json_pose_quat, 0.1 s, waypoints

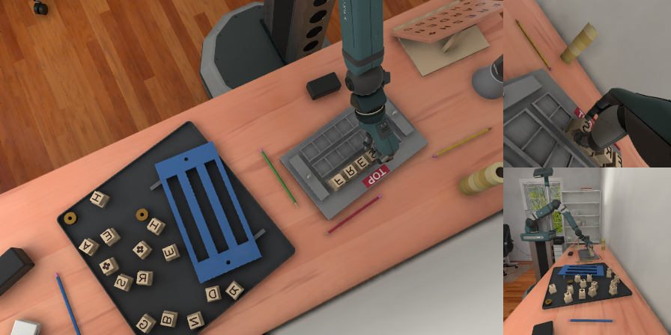R 40 629 805, 12 8 -99, -18 98 6, 11, tips 15 29 124, 15 67 125, 6 44 70. Base. Camera 440 767 1849, -10 -22 -97, -90 44 0
{"arm": {"position": [0.040, 0.629, 0.805], "rotation": [0.063, -0.087, 0.994, 0.036], "gripper": 0.011, "thumb": [0.015, 0.029, 0.124], "index": [0.015, 0.067, 0.125], "middle": [0.006, 0.044, 0.070]}, "base": [0.000, 0.000, 0.000]}

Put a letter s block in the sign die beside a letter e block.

{"arm": {"position": [0.038, 0.628, 0.803], "rotation": [0.064, -0.086, 0.994, 0.032], "gripper": 0.008, "thumb": [0.015, 0.030, 0.124], "index": [0.015, 0.066, 0.125]}, "base": [-0.001, 0.000, 0.000]}
